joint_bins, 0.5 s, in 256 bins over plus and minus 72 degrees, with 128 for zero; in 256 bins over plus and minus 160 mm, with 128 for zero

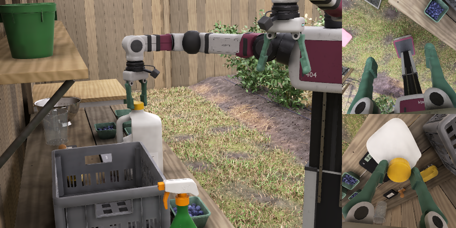R joints 0 92 51 -88 91 -116, 300 -623 273, 0 0 -100, 98 -22 0, 46. L joints 113 6 7 -156 114 -158, 528 -16 470, 0 0 -100, 0 -100 0, 100. Torso joints 908. Camera 1654 335 656, -83 -50 -25, -51 86 -3

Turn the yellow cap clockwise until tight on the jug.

128 128 128 128 128 128 77 128 128 128 128 128 128 255 128
